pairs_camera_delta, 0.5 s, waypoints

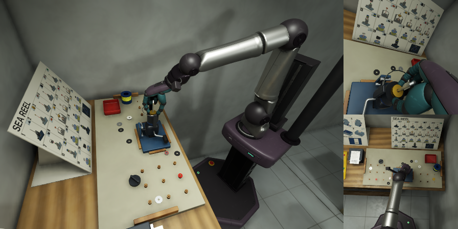R -73 -14 720, -11 80 59, -98 -19 8, 14, tips 14 27 124, 15 68 125, 7 44 64, -10 42 57, -22 41 51. Base. Camera 1484, 9 -76 -64

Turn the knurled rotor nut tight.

position x=-4 y=-3 z=+0 rotation rx=+4.1 ry=-37.7 rz=-30.4 grip=+1 thumb thumb_x=+1 thumb_y=-1 thumb_z=+0 index index_x=+0 index_y=+0 index_z=+0 middle middle_x=+0 middle_y=+0 middle_z=+4 ring ring_x=+0 ring_y=-2 ring_z=+4 little little_x=+1 little_y=-2 little_z=+5 | base forward=+0 left=+0 turn_left=+0.0
